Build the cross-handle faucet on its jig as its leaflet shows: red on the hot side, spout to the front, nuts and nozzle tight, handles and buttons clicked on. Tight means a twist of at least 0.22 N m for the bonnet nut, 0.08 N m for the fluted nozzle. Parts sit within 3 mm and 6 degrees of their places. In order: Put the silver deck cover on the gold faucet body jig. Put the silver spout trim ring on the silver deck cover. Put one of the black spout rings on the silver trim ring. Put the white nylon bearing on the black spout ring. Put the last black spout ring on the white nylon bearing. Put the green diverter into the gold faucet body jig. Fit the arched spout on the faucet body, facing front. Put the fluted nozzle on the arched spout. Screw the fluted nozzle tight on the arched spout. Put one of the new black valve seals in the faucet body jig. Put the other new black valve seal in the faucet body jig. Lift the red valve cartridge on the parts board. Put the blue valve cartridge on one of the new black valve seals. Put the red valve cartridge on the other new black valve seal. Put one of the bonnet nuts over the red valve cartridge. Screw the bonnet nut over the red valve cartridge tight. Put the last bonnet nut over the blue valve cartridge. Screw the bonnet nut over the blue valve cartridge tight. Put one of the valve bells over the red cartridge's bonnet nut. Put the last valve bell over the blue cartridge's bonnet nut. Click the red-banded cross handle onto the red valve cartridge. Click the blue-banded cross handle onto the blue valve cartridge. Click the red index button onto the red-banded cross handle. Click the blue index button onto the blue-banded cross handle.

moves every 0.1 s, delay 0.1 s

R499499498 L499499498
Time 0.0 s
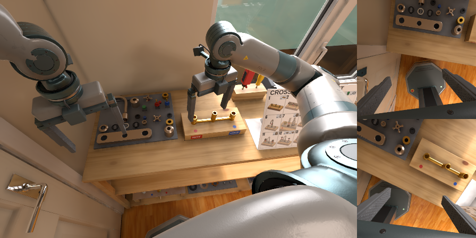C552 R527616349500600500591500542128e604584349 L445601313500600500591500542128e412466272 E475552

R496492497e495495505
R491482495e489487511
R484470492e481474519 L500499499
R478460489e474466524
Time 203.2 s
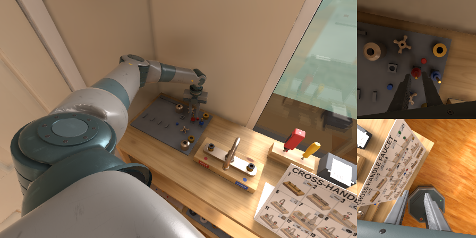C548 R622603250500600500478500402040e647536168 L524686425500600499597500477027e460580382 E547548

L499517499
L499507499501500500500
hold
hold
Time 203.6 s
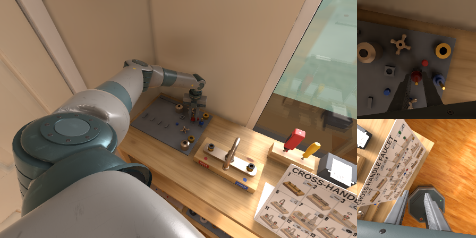C548 R622603250500600500478500402040e647536168 L524691425500600499597500477027e462584380 E547548

L500499499500500500493
hold
hold
hold
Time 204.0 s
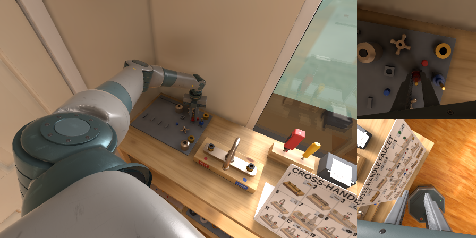C548 R622603250500600500478500402040e647536168 L524691425500600499597500477020e462584381 E547548

L499499498500500500487
hold
L499497499
L499488499
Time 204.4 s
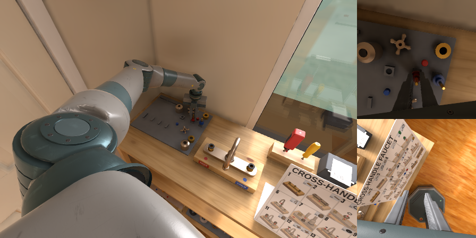C548 R622603250500600500478500402040e647536168 L524692424500600499597500477016e462584380 E547548

L499477499
L499465499
L499459499
L499466499
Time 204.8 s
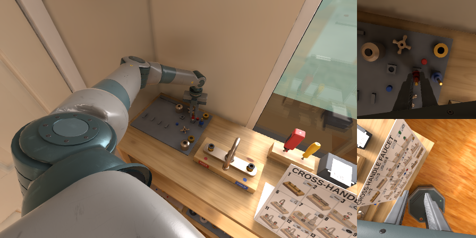C548 R622603250500600500478500402040e647536168 L524685425500600500597500477016e460581381 E547548

L500479499
hold
hold
hold
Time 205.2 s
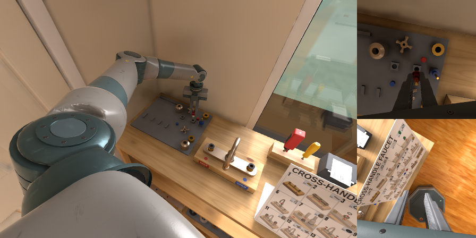C548 R622603250500600500478500402040e647536168 L524679425500600499597500477016e458577383 E547548

hold
L505494483e499494501
L510490467
L516486448
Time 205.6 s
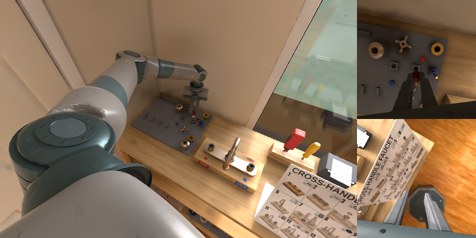C548 R622603250500600500478500402040e647536168 L524678424500600499597500477016e457577382 E547548

L519483437500500500500
L521482430500500500500
L523481427
L522481427
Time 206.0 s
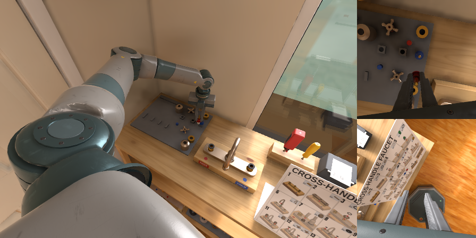C548 R622603250500600500478500402040e647536168 L531673404500600501597500477016e454574383 E547548

L523481427
L522481427
L522484428
L519492438e523504500
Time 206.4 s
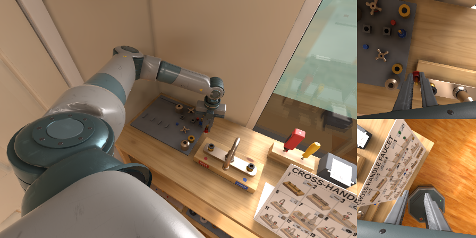C548 R622603250500600500478500402040e647536168 L538668382500600501597500477016e456573383 E547548

L515502451e522507499
L509505469
hold
hold
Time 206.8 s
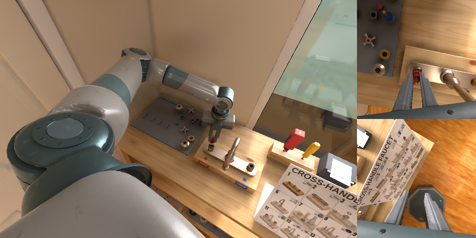C548 R622603250500600500478500402040e647536168 L542667368500600500597500477016e462575383 E547548

L499500498
hold
hold
hold
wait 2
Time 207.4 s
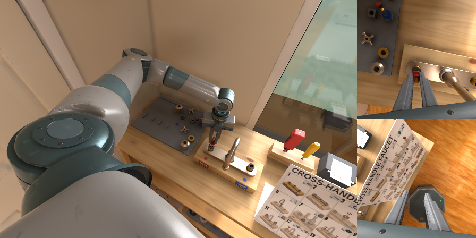C548 R622603250500600500478500402040e647536168 L543668366500600500597500477016e463575383 E547548

L499500500
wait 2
L499501500
L499502500
L499506500
L499508499
L499511499
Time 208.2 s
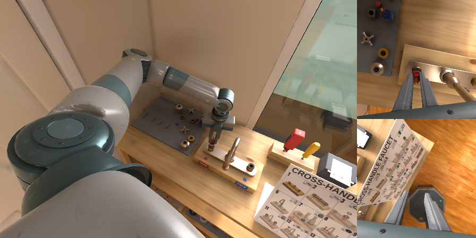C548 R622603250500600500478500402040e647536168 L542669366500600500597500477016e463576383 E547548

L499511499
L499508500501499499500
hold
hold
